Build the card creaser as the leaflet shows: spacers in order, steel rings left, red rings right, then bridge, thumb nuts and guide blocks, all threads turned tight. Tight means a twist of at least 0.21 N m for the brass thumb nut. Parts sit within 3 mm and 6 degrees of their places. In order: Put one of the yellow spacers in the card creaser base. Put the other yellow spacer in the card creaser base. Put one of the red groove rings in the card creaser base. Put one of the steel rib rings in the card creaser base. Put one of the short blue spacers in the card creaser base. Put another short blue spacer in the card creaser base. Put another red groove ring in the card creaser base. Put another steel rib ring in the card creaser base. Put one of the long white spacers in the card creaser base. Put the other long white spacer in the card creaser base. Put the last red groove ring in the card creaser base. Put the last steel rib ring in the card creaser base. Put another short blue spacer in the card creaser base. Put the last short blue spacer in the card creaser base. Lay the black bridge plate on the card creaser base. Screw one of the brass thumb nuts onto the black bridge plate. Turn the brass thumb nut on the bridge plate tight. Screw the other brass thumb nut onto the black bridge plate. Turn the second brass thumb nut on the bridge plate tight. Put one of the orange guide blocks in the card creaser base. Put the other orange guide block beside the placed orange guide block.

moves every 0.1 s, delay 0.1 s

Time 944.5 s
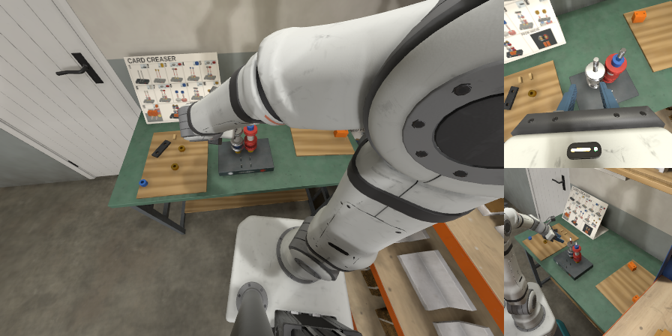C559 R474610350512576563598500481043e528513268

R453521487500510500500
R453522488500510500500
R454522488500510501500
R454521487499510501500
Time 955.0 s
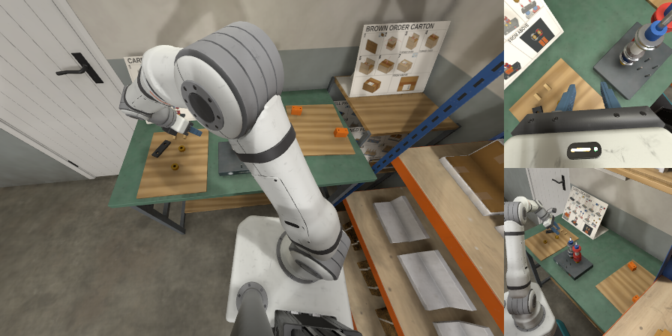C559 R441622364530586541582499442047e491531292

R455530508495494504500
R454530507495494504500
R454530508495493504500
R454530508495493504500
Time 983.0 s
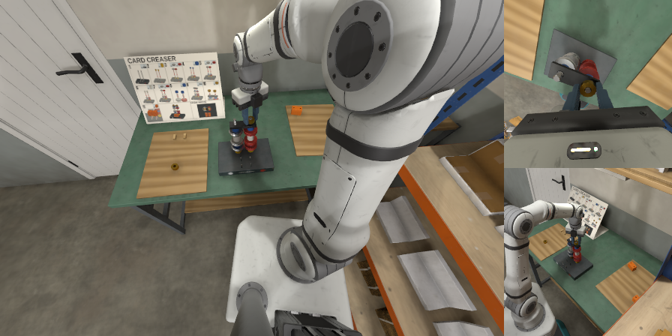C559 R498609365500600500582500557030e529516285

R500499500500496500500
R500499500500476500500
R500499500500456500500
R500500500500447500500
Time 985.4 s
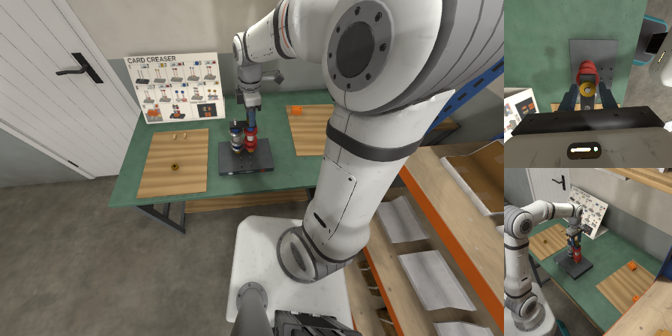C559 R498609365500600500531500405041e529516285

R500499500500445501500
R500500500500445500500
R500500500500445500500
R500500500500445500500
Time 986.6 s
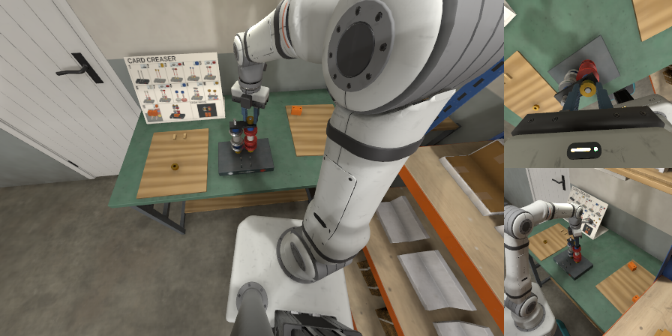C559 R498609365500600500589500455030e529516285

R500501500500556499500
R500501500500555500500
R500501500500555500500
R500501500500555500500
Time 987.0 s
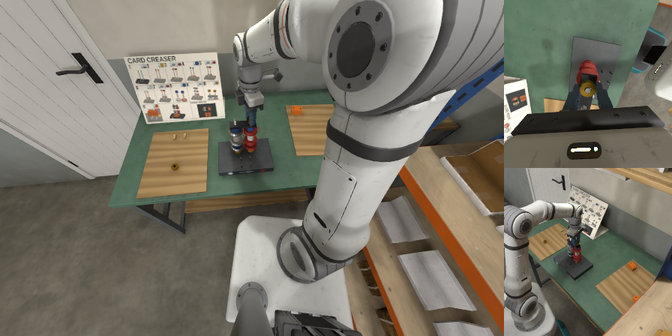C559 R498609365500600500515500401029e529516285

R500501500500555499500
R500501500500556499500
R500501500500555500500
R500501500500555500500
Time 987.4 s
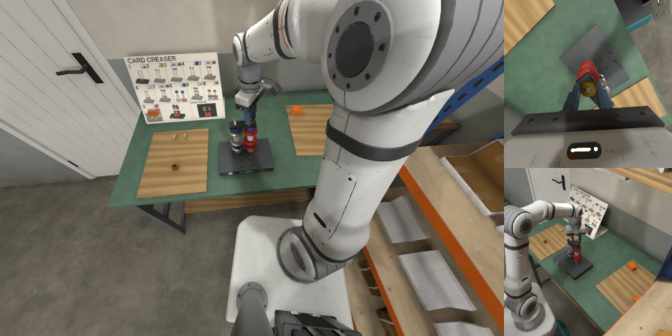C559 R498609365500600500437500422029e529516285

R500501500500555500500
R500501499500555500500
R500501499500555499500
R500501499500555499500
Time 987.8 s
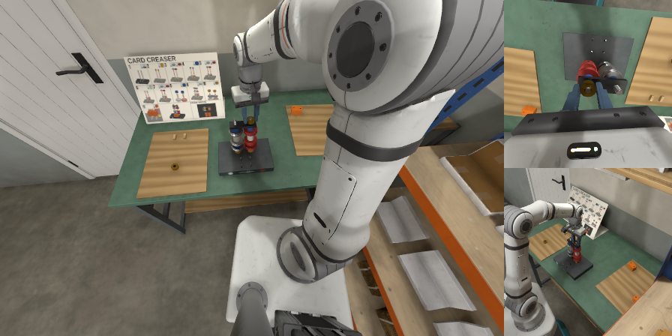C559 R498610365500600500400500494029e529516285

R500501500500556500500
R500501500500556500500
R500501500500555500500
R500501500500555500500
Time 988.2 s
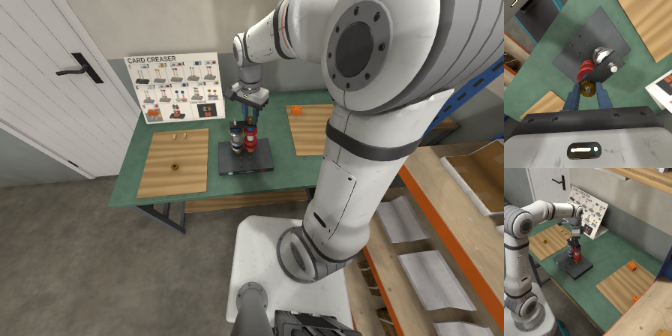C559 R498610365500600500422500563029e529516285

R500501500500555500500
R500501500500555499500
R500501500500555499500
R500501500500555500500
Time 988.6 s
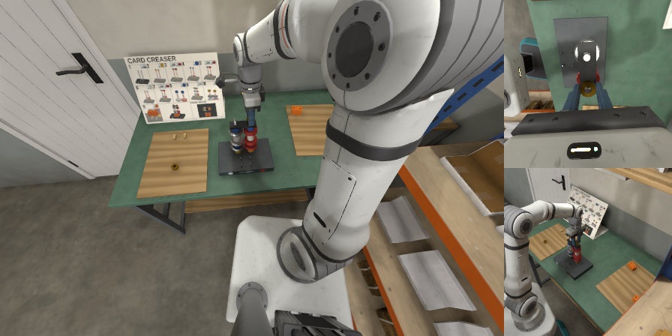C559 R498610365500600500505500600029e529516285

R500501500500555500500
R500501500500555499500
R500501500500552499500
R500500500500532499500
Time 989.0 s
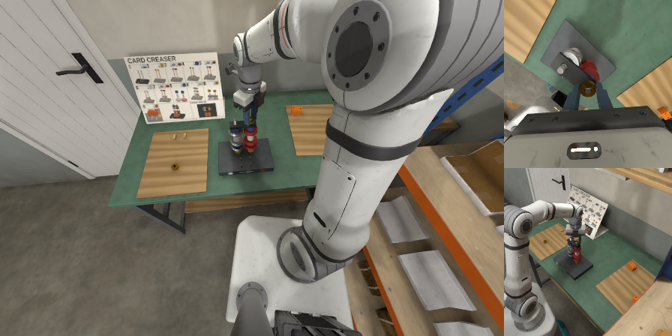C559 R498610365500600499576501565029e529516285

R500500500500511500500
hold
hold
R500500500501500500512
R500499500501496500500
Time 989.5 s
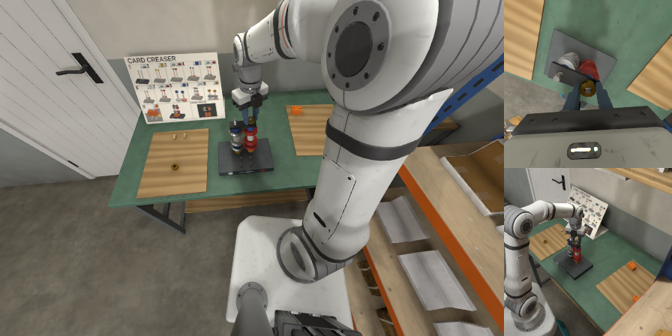C559 R498610365500600499582501557029e529516286

R500499500500477500500
R500499500500456500500
R500500500500447500500
R500500500500445500500
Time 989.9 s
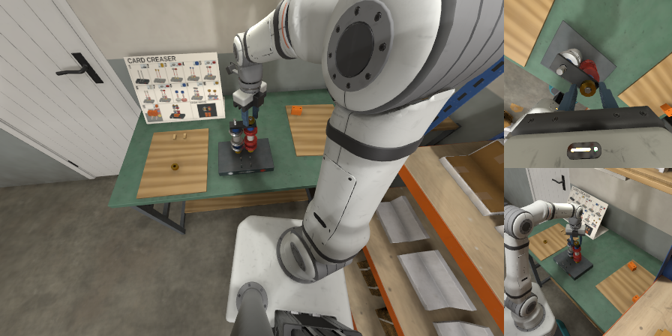C559 R498610365500600500558500582041e529516285

R500500500499445500500
R500500500499445501500
R500500500500445501500
R500500499500445500500
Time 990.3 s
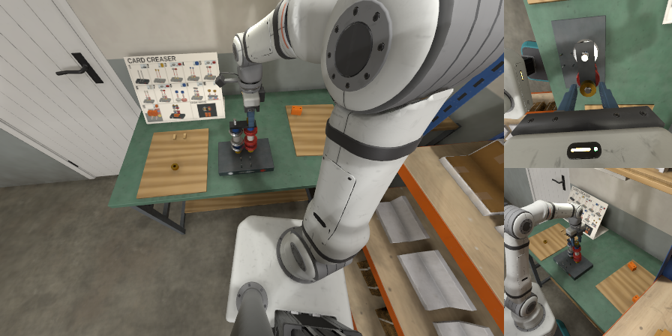C559 R498610365500600500468500595041e529516285

R500500499500445500500
R500500500500445501500
R500499500500445501500
R500499500500445500500
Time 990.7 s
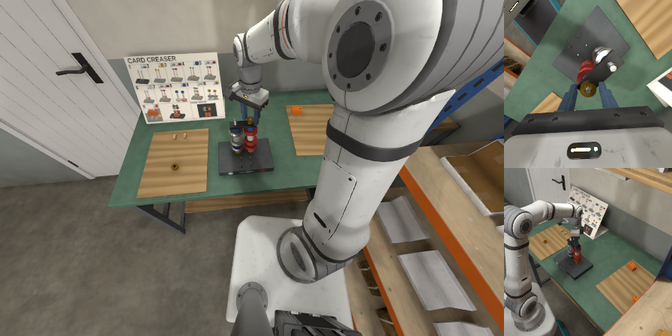C559 R498610365499600500409499540041e529516285

R500500500500445500500
R500500500500445500500
R500500500500445500500
R500500500500445500500
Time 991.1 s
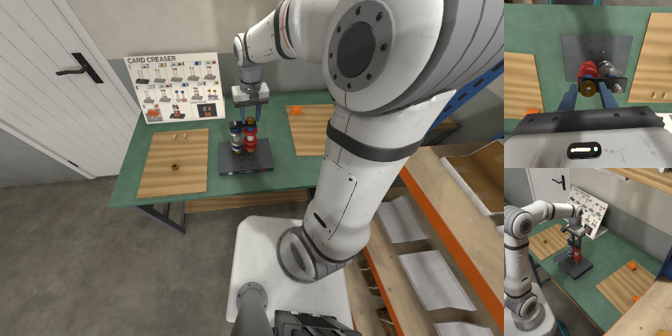C559 R498610365500600500409500459041e529516285

R500500500500445500500
R500500500500445500500
R500500500500445500500
R500500500499445500500
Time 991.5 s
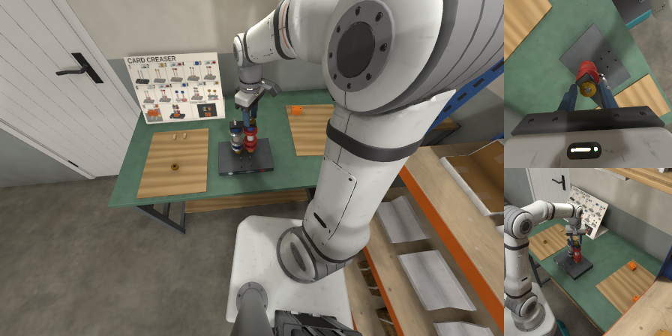C559 R498610365500600500459500409041e529516285

R500500500499445500500
R500500500500445501500
R500499500500445501500
R500499500500445500500
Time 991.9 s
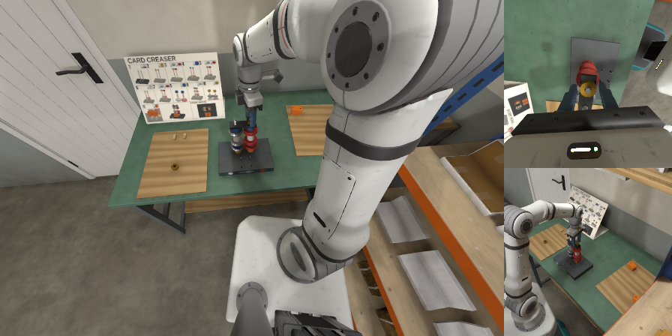C559 R498610365500600500549500413041e529516285

R500500500500444500500
R500500500500444501500
R501500500500445501500
R500500500500449500460
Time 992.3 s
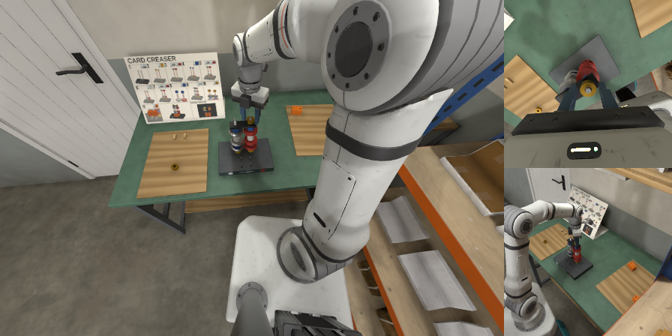C559 R498610365500600500598500479041e529516285

R500500500500468500500
R500501500500493500500
R500501500500522500500
R500501500500544500500
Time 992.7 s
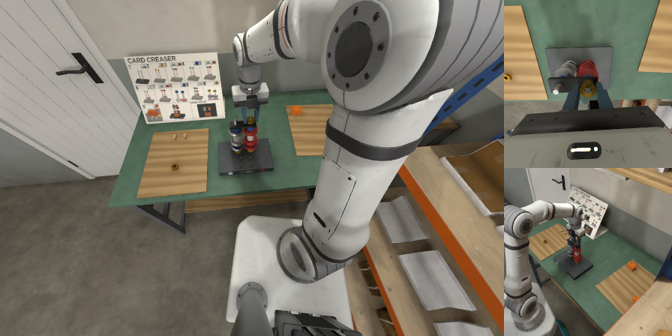C559 R498610365500600500599500515030e529516285

R500501500500554500500
R500501500500556500500
R500501500500556499500
R500501500500555499500
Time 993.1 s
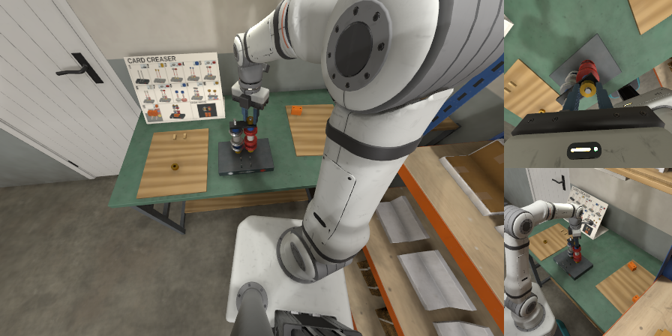C559 R498610365500600500584500445029e529516285

R500501500500555499500
R500501500500555499500
R500501500500555499500
R500501500500555499500
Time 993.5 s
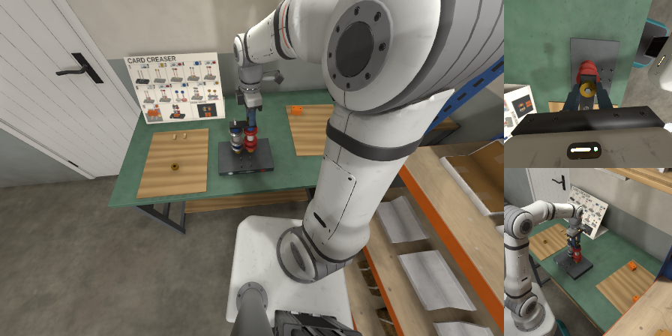C559 R498610365499600500516500401029e529516285

R500501500500556499500
R500501500500556499500
R500501500500555500500
R500501500500555500500
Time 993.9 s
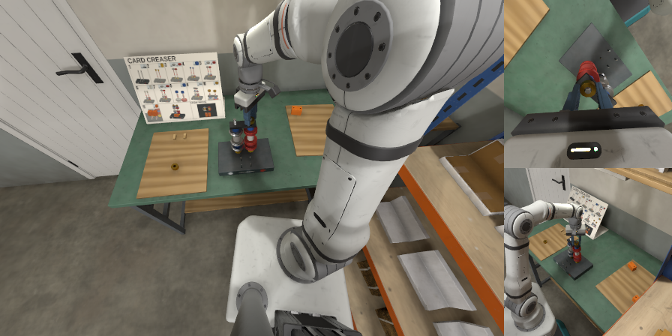C559 R498610365500600500429500429029e529516285

R500501500500555499500
R500501500500555499500
R500501500500555499500
R500501500500555499500
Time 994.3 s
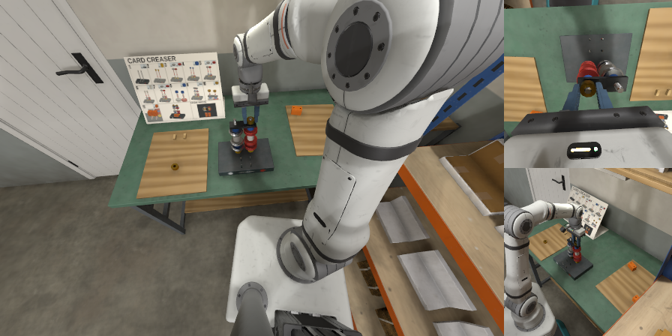C559 R498610365500600500400500505029e529516285

R500501500500555499500
R500501500500555499500
R500501500500555499500
R500501500500555499500
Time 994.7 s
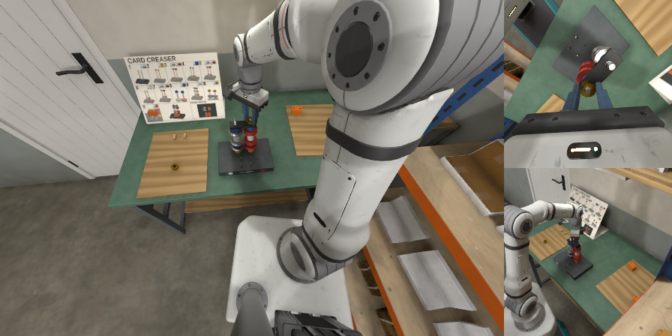C559 R498610365499600500437500577029e529516285

R500501500500556499500
R500501500500556499500
R500501500500555499500
R500501500500555499500
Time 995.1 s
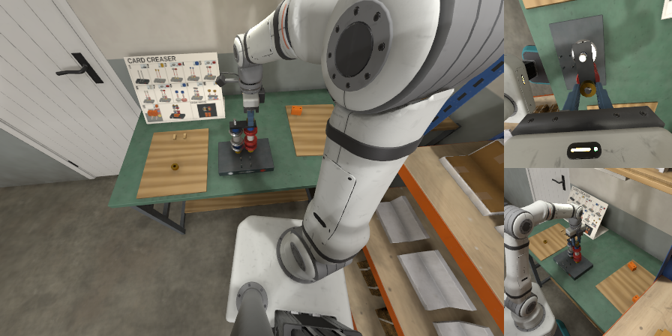C559 R498610365500600500515500599029e529516285

R500501500500555499500
R500501500500551500500
R500500500500532500500
hold
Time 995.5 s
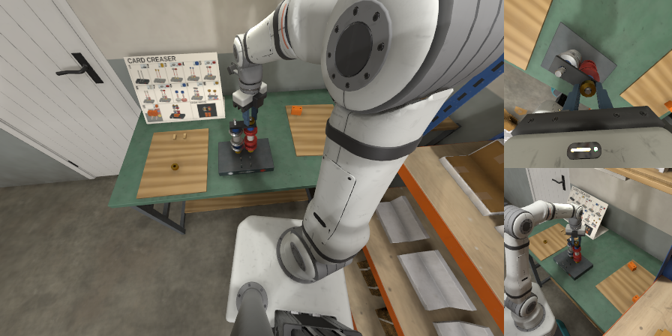C559 R498610365500600500579500561029e529516285

R500500500500502500500
hold
hold
R500500500500500500512
R500499500500496500500
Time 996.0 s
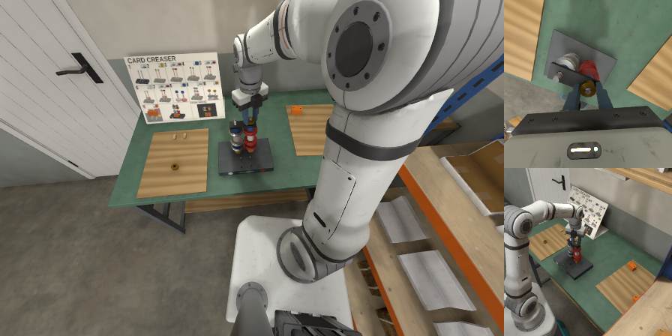C559 R498610365500600500582500557029e529516285

R500499500500476500500
R500499500500456500500
R500500499500447500500
R500500500500445500500
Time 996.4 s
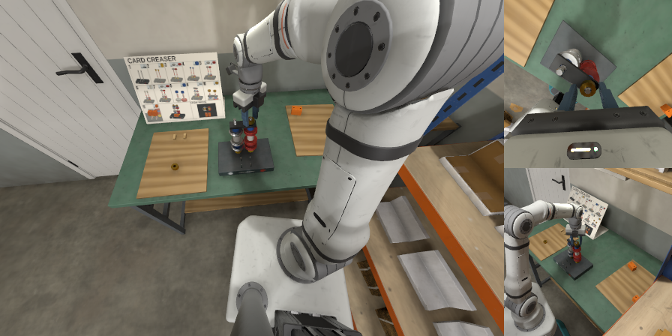C559 R498610365500600500549500587041e529516285

R500500500500445500500
R500500500499445501500
R500500500499445501500
R500500500500445500500
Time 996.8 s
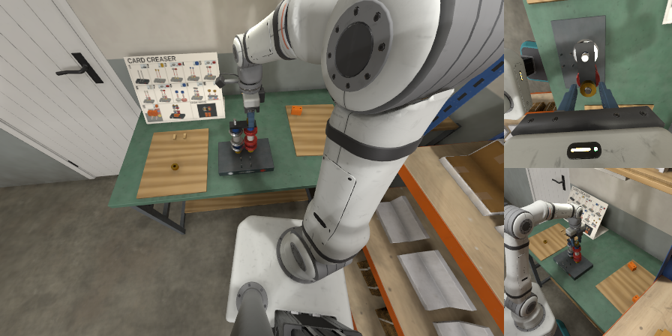C559 R498610365500600500468500595041e529516286

R500500500500445500500
R500499500500445500500
R500500500500445501500
R500500499500445501500
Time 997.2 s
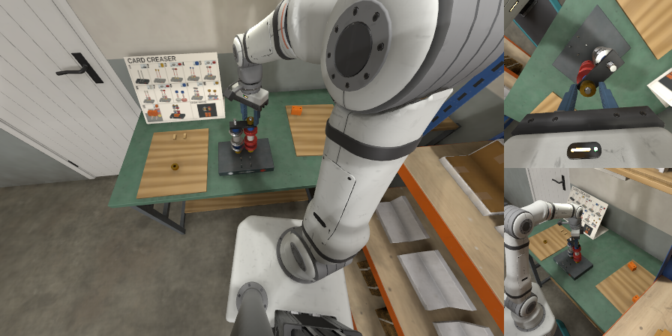C559 R498610365500600500409500540041e529516285

R500500500500445500500
R500500500500445500500
R500500500499445500500
R501499500500445500500
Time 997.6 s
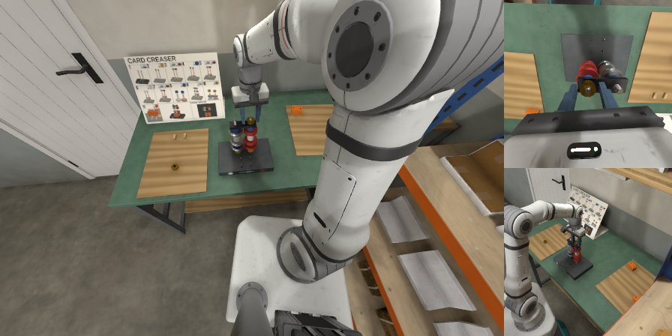C559 R498610365500600500409500459041e529516285

R500500500500445500500
R500500500500445500500
R500500500500445500500
R500499500500445501500
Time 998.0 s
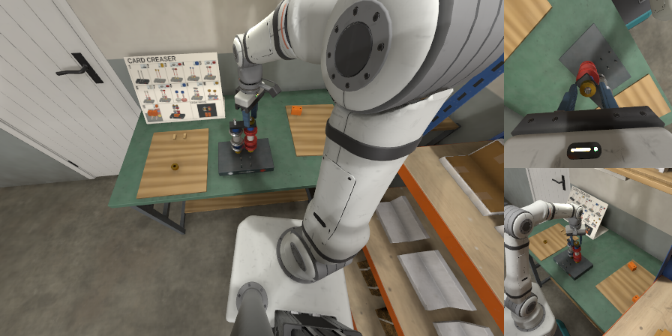C559 R498610365500600500459500409041e529516285

R500499499500445501500
R500500500500445500500
R500500500500445500500
R500500500500445500500
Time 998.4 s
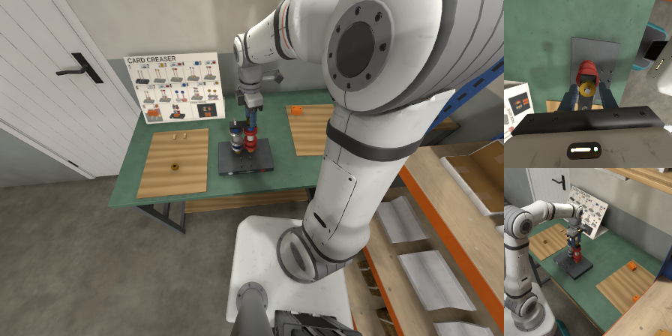C559 R498610365500600500540500408041e529516285

R500500500500445500500
R500500500500444500500
R500500500500444501500
R500500500500449501460
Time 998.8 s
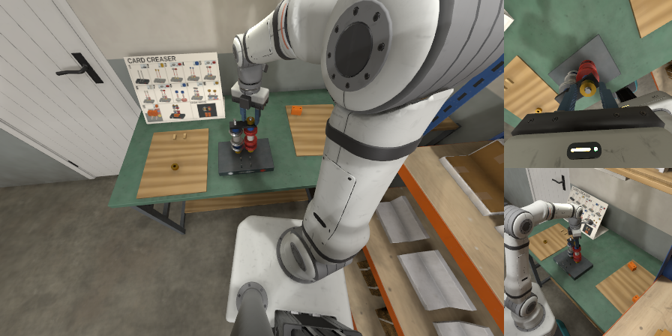C559 R498610365500600500595500469041e529516285

R500500500500469500500
R500501500500492500500
R500501500500520500500
R500500500500541500500
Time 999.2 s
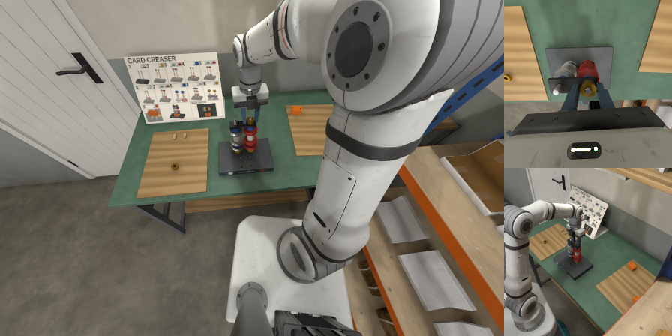C559 R498610365500600500599500516030e529516285

R500500500500550500500
R500500500500551499500
R500500500500551499500
R500500500500551499500
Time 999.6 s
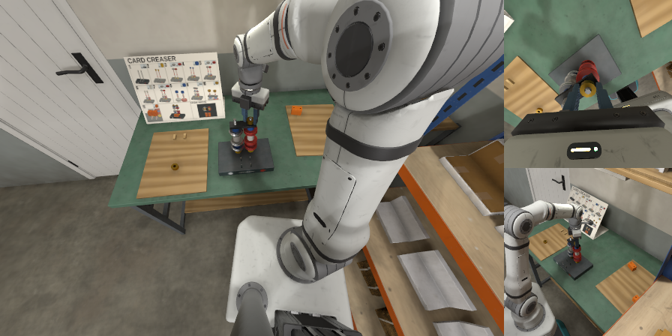C559 R498610365500600500581500442029e529516285

R500500500500551499500
R500500500500551499500
R500500500500552499500
R500500500500552499500
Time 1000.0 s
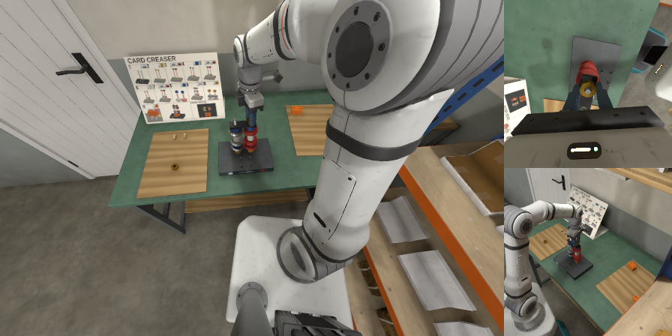C559 R498610365500600500527500404029e529516285

R500500500500551500500
R500500500500551500500
R500500500500551500500
R500500500500552500500
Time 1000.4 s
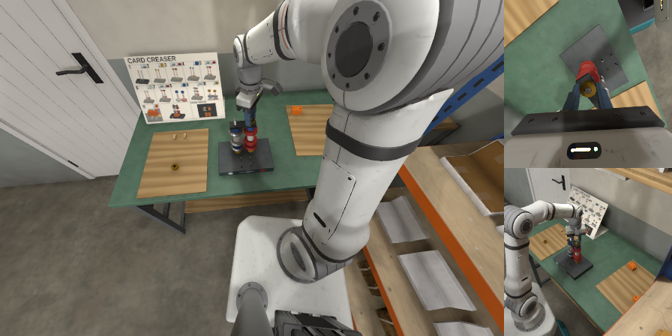C559 R498610365500600500444500417030e529516285

R500500499500553500500
R500500500500553499500
R500500500500552500500
R500500500500548500500
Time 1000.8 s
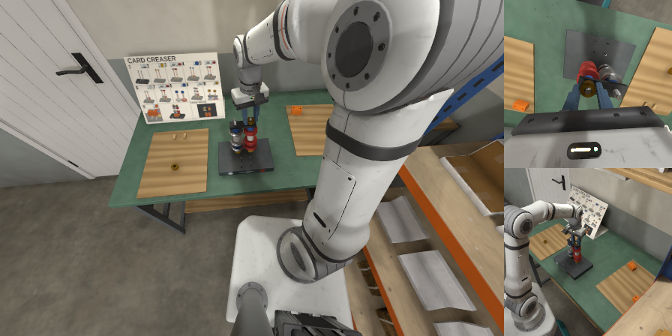C559 R498610365500600500404500471031e529516286

R500500500500531500500
hold
hold
hold
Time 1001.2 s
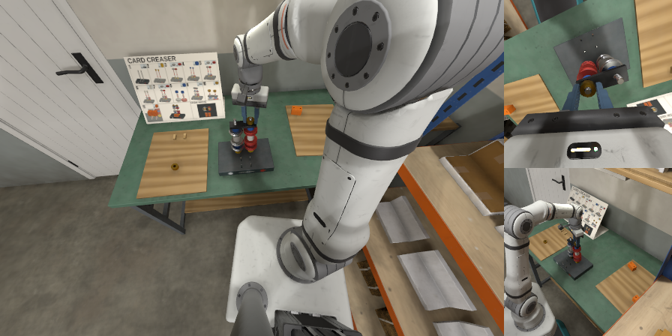C559 R498610365500600500401500516030e529516286

R500500500500521500500
R500500500500541500500
R500500499500547499500
R500500499500544499500
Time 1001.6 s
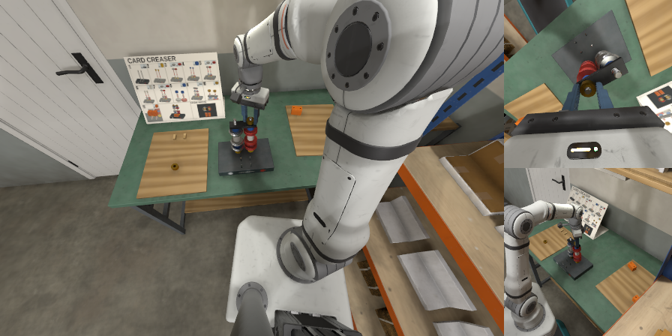C559 R498610365499600500410500545031e529516286

R500500500500528500500
R501500500500511500500
hold
hold
